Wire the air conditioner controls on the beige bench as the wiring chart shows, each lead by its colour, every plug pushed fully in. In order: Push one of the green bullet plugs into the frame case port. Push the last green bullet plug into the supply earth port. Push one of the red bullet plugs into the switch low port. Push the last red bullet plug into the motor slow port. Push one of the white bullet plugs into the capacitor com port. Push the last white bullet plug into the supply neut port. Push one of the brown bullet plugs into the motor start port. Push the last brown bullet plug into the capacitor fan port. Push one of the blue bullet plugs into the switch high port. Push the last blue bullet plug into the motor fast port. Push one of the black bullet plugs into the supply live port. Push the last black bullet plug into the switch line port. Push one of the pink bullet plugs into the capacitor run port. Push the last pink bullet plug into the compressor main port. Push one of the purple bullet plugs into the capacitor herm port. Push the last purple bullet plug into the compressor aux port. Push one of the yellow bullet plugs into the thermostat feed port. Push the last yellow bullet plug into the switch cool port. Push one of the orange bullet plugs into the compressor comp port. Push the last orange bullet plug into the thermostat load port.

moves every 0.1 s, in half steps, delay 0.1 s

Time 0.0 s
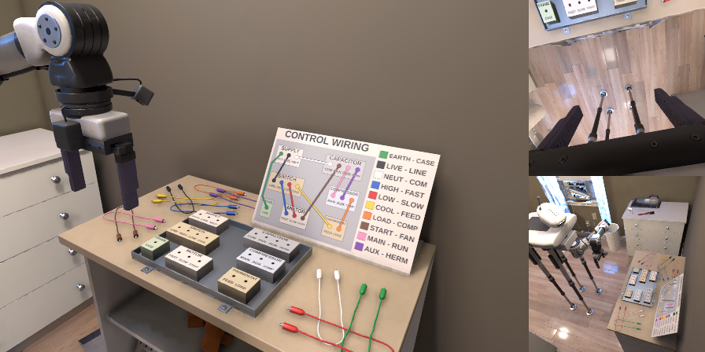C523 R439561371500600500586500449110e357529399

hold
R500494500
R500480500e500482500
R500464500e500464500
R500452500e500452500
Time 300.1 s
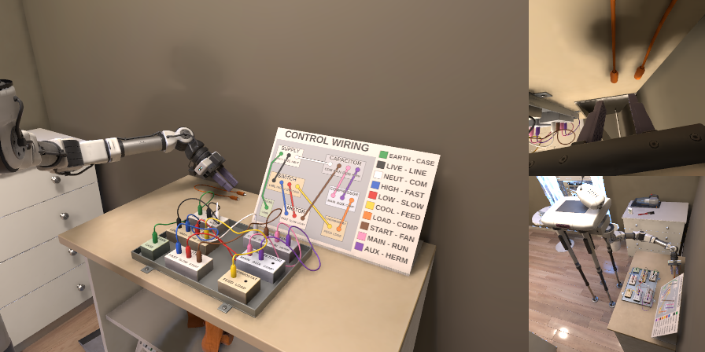C523 R475629527574563475531500595036e362587485

R501542503
R499532502
R500518500
hold
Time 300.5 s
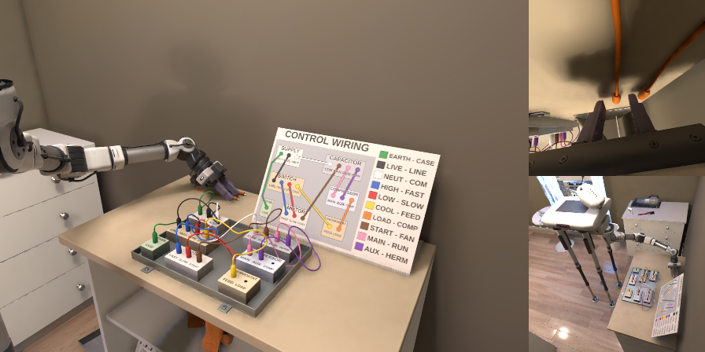C523 R476636528573563475531501595036e364590484

hold
R500502500500502500464
hold
R500502500500500500500
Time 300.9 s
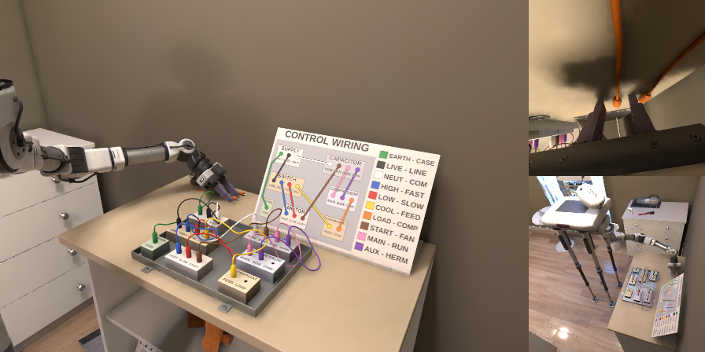C523 R476637528573563475532500595027e365590484

hold
hold
hold
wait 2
R501486498
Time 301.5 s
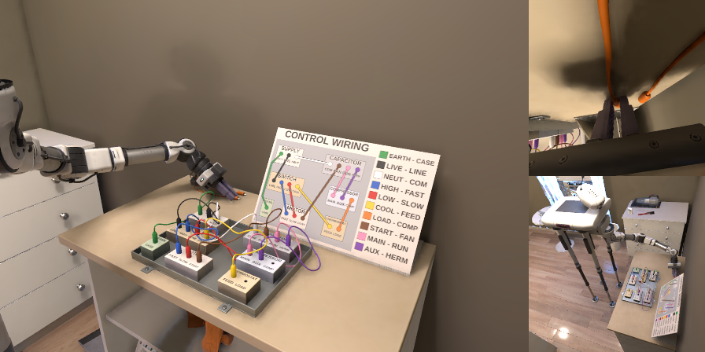C523 R476637528573563475532500595011e364590484

R499470496501502503500
R496454499505512510500e506454521
R490448499508524520500
R488448498511530525500
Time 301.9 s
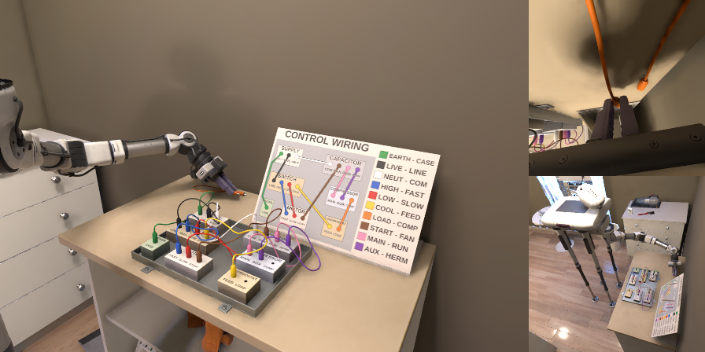C523 R475630527569567473537500593011e364586485

R487450500513532525500
R487440500515532524500
R487426500517536525500
R483412501524544529500e547404516
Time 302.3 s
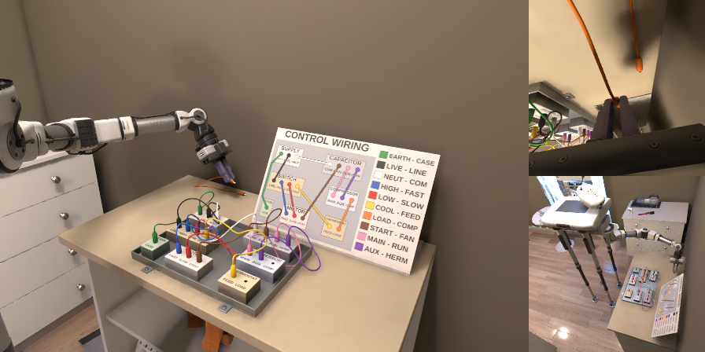C523 R472619527549581467557499582011e371572491

R479402506533554534500e556390510
R475400511543562535500
R477404513546564532500
R480406515550564527500e518404491
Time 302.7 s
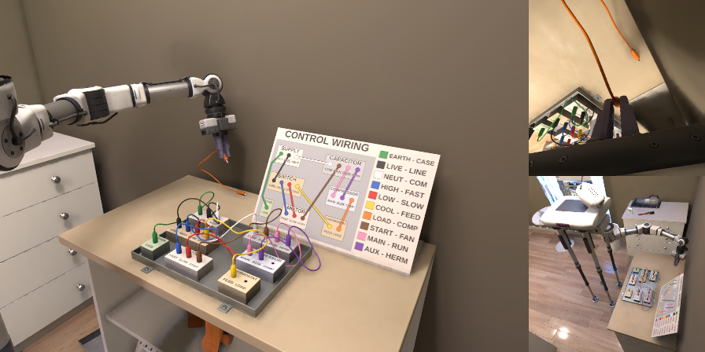C523 R468597528512597481588498547011e383546493

R482402517553562519500
R483400520554562514500
R487396521554562507500
R489392520552560501500e444428484
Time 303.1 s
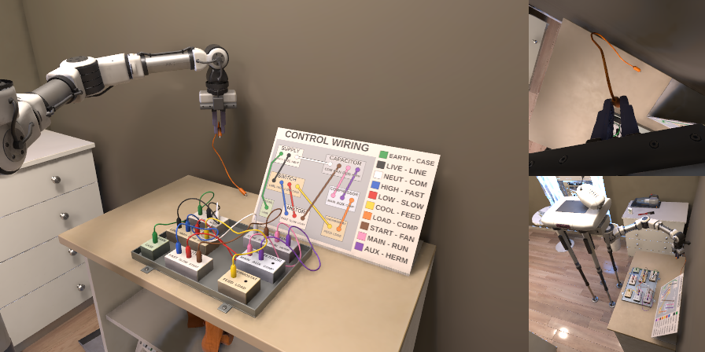C523 R464576532501598518600498503011e379529491

R488386517547554497500e435434481
R488382511540546494500e437460486
R491384503532538492500e446484491
R501398485527534490500e453486491
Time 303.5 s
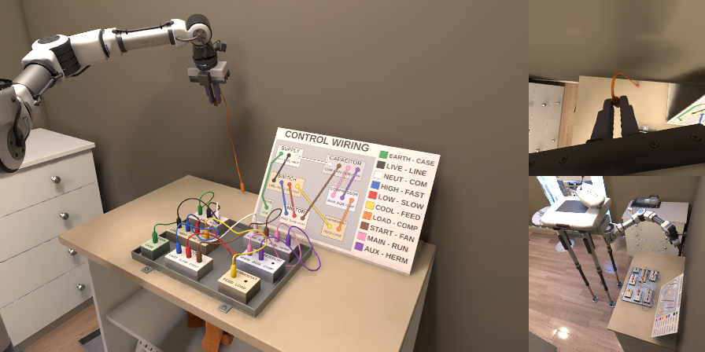C523 R462554534514589542596499471011e369520488

R511412466525532489500e461486489
R519422449523528489500e475504498
R520428446518522489500e487506500
R519434443511514493500
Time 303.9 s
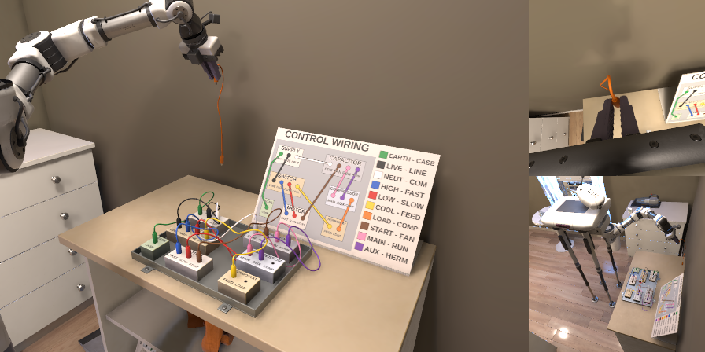C523 R465534525533578553586498449011e361519487

R519438435505508497500e520484496
R529450413e542490501
R542466394e551480498
R550484382e558468492
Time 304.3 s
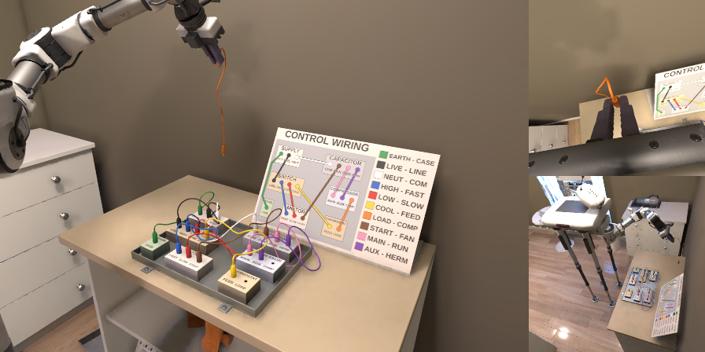C523 R470523508536576554584498446011e368515486

R553494377e561464487
R553500377e569466483
R553502377e575464476
R555502377e579464471
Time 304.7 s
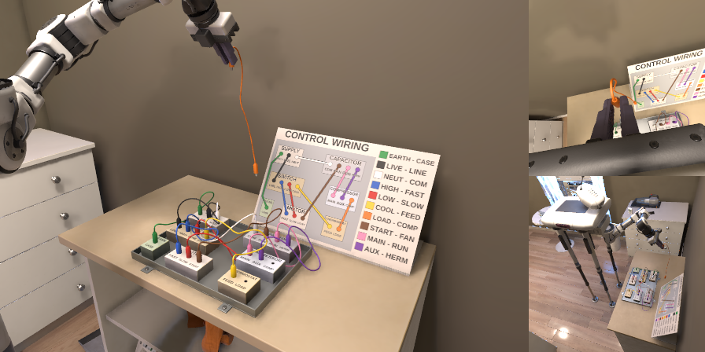C523 R480523485535577554584499446011e378510484

R555500377e595482473
R554500375e606496472
R554500375e604490461
R553500377e596476445
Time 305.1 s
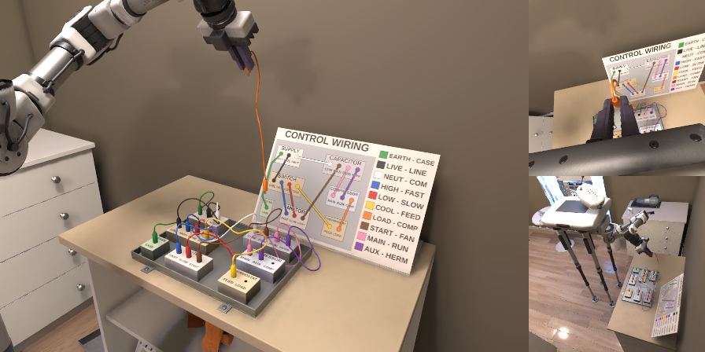C523 R491523459535577553584499446011e397505478

R553500377e591472435
R555500377e589476428
R555500377e589482422
R553504377e586490417
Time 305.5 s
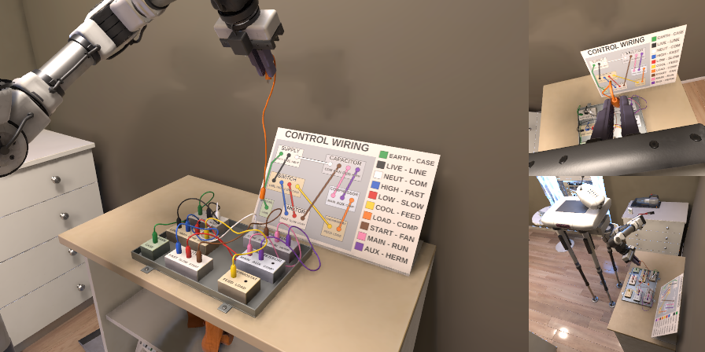C523 R504523430535577553584499447011e422499460

R553510378e583498416
R551526384e576508418
R546542393e569516424
R542554406e561524432
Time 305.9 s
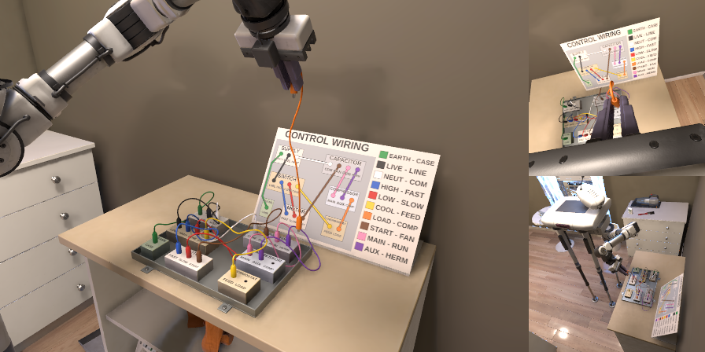C523 R514527408534577553584499447011e435499447

R538562416e554530438
R534570423e550536443
R530576430e546540450
R521590448e538544468
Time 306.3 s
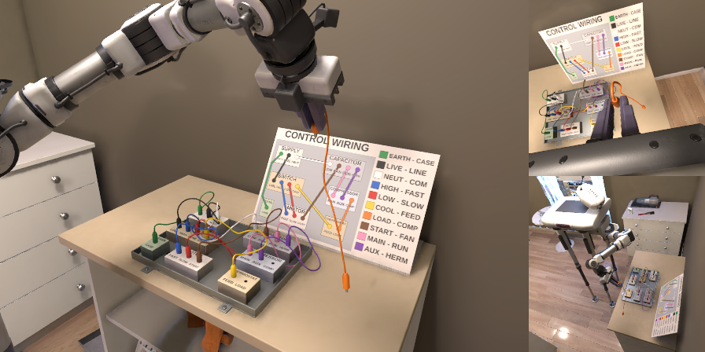C523 R522542389534577553585499447011e449507430

R512602470e528548490
R500606500e516544516
R491602522e505540535
R483594539e499538548
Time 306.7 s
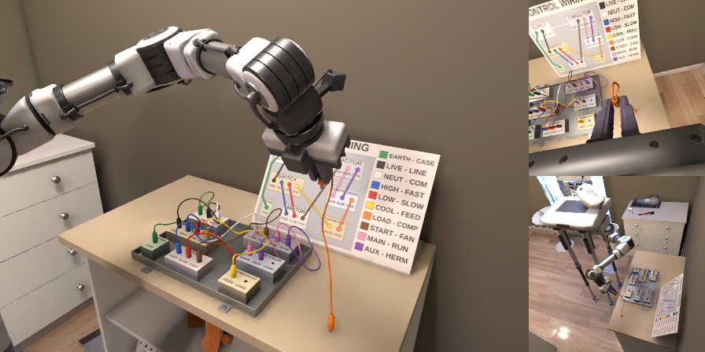C523 R522564387535577553584499446011e453517432

R478588547e490524549
R472584560e479514558
R467580575e472516566
R462582582e470526572
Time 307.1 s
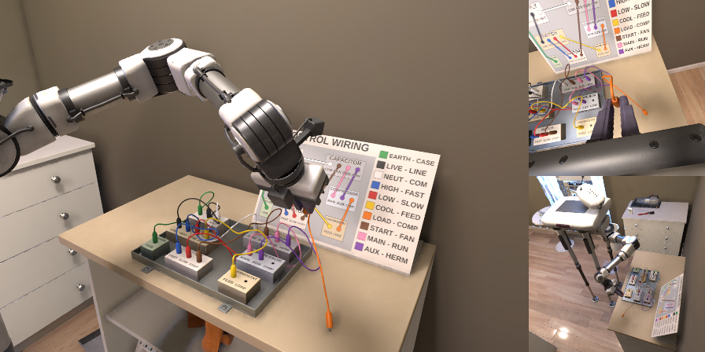C523 R518580397535577553584499446011e451520440

R462586584e468530572
R465584573e472532558
R473574556e477528545
R486546531
